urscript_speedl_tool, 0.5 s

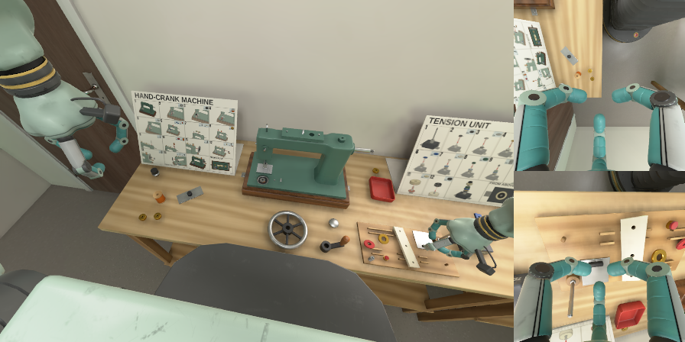R 551 648 213, -19 98 7, -74 -19 64, 26, tips 0 -21 133, 18 10 133, -18 10 133. L -298 295 260, -1 100 0, 36 0 -93, 40, tips 0 28 133, 24 -14 133, -24 -14 133. Base. Head 10 52. Camera 691, 0 79 62, 100 0 0

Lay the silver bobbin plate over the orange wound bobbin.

speedl(in_tool([-0.004, -0.009, 0.039, 0.00, 0.00, 0.00]), a=5) # right
rq_move(208) # right
set_thumb([0.000, 0.000, 0.000]) # right
set_index([0.000, 0.000, 0.000]) # right
set_middle([0.000, 0.000, 0.000]) # right
speedl(in_tool([0.000, 0.000, 0.000, 0.00, 0.00, 0.00]), a=5) # left
rq_move(183) # left
set_thumb([0.000, 0.000, 0.000]) # left
set_index([0.000, 0.000, 0.000]) # left
set_middle([0.000, 0.000, 0.000]) # left
set_base([0.000, 0.000, 0.000])
set_head([0.00, 0.00])
